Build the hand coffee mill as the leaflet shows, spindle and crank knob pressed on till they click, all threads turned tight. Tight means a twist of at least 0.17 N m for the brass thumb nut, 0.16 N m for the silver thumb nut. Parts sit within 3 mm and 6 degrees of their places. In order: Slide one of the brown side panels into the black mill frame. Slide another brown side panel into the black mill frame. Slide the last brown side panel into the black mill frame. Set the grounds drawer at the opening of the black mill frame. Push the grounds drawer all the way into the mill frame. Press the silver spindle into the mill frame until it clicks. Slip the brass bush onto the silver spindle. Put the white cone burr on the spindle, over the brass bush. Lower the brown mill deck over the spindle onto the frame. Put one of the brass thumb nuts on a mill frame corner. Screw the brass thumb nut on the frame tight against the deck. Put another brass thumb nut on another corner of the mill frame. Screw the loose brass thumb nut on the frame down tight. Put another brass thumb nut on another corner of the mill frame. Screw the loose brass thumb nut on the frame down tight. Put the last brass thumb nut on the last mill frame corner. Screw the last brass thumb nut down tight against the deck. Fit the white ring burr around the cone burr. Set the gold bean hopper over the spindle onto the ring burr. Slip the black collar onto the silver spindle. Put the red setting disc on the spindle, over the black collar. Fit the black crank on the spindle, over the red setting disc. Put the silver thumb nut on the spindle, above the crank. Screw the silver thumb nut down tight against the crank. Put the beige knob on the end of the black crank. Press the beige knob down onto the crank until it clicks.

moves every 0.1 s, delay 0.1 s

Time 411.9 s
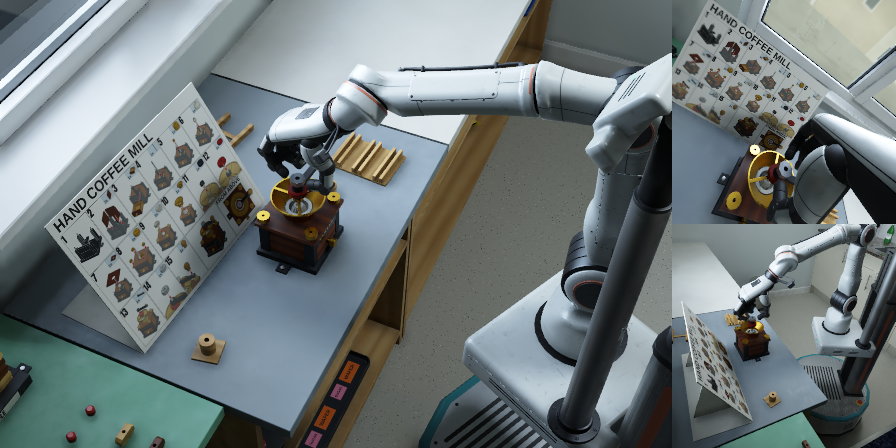C548 R485806551501600500416501555023t523535655i524598657m509562605r486557594l469556584e611720505

Rr500500501
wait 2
R501493500
R502486501
R505482507
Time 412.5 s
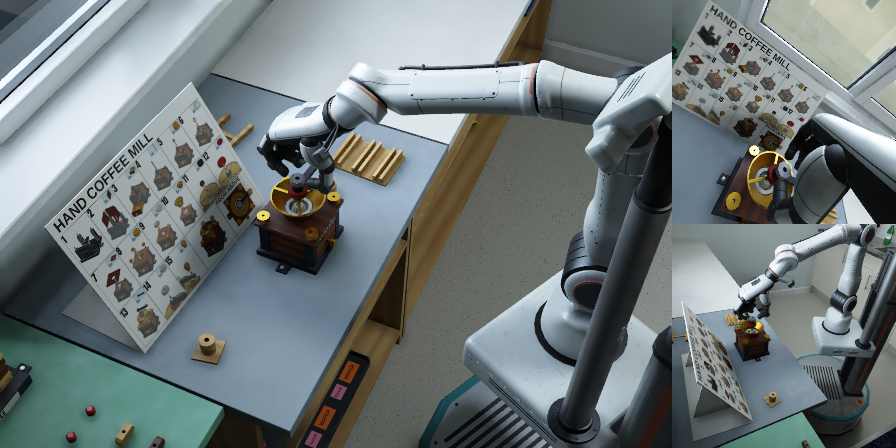C548 R486803551501600500416501555023t523535655i524598657m509562606r486557594l469556584e612720505

R508483515
R513486527500501500500
R518488538
R519502541
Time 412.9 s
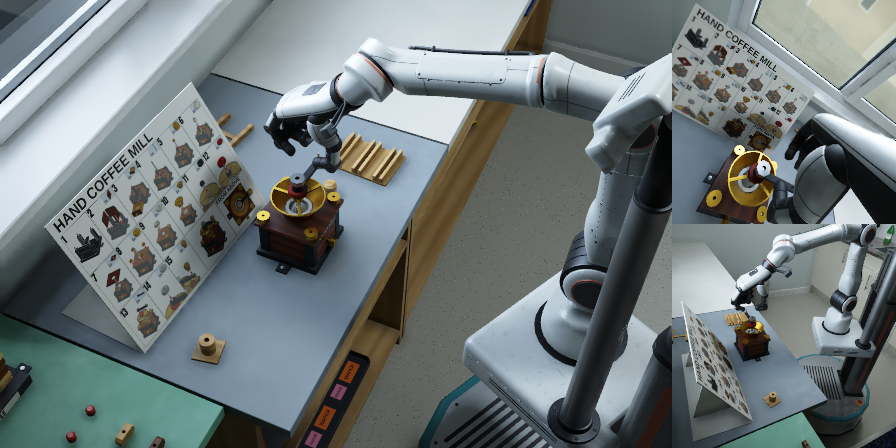C548 R490797562501600500417501555023t523535655i524598657m509562606r486557594l469556584e613720505

R518519538
R515534532
R513541527501501500500
R512545525
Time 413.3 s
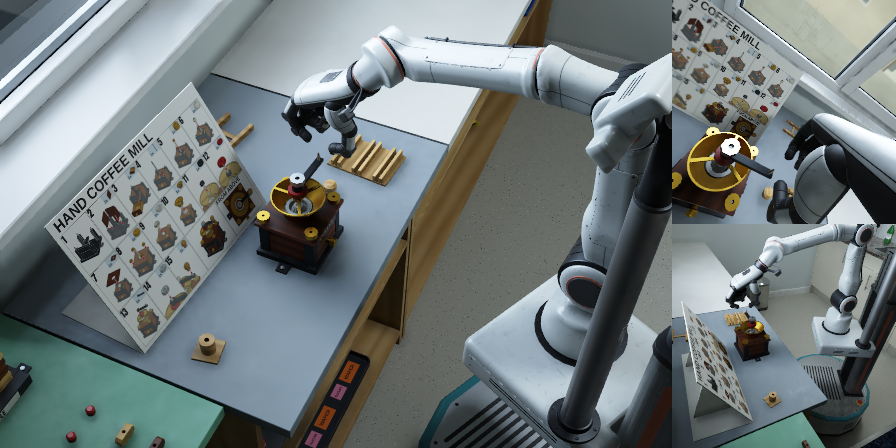C548 R497810577501600499417501556023t523535655i524598657m509562606r486557594l469556584e610720508

R511543523501501501500
R509535517
R506525509
R503514504
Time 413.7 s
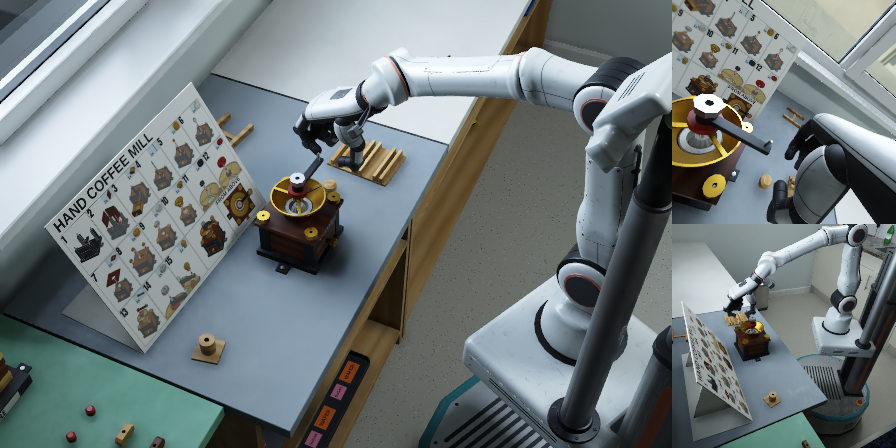C548 R500825585500600499417500556023t523535655i524598657m509562606r486557594l469556584e605721512

R501507501
R501503499
R501501499
hold
